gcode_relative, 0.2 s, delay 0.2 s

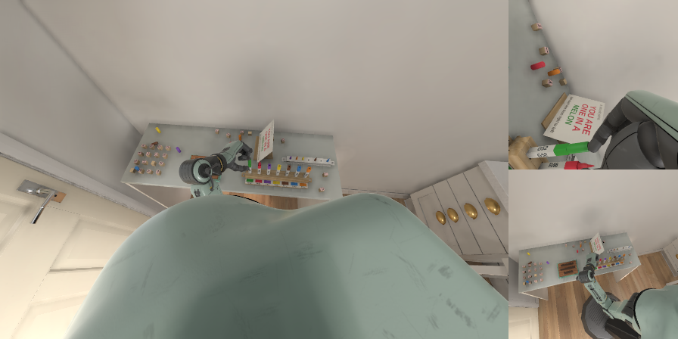R 395 -199 172, -29 -52 -81, 77 -62 13, 12, tips 20 35 148, 20 80 150, 8 52 89, -13 48 79. Base. Head -33 62. Camera 81 -33 776, 39 -26 -88, -54 -84 0

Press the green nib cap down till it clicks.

G91 G1 X24.0 Y-3.0 Z17.1 A-0.3 B0.0 C2.5 S10.4
